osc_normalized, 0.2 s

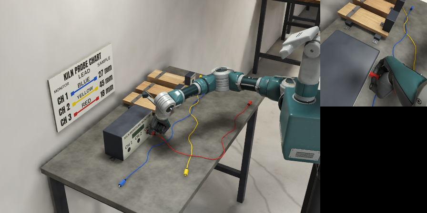R 646 -145 868, 44 29 -85, -24 -87 -43, 1, tips 16 37 106, 18 60 108, 6 45 63, -10 43 56, -22 42 51. Base. Camera 323 1282 1957, 16 -83 -54, -98 -19 -1

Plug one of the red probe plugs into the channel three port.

[0.029, -0.002, 0.008, 0.000, 0.000, 0.000, 1.00, -0.009, 0.002, 0.000, 0.000, 0.000, 0.000, 0.000, 0.000, 0.000, 0.000, 0.000, 0.000, 0.000, 0.000, 0.000, 0.000, 0.000, 0.000]
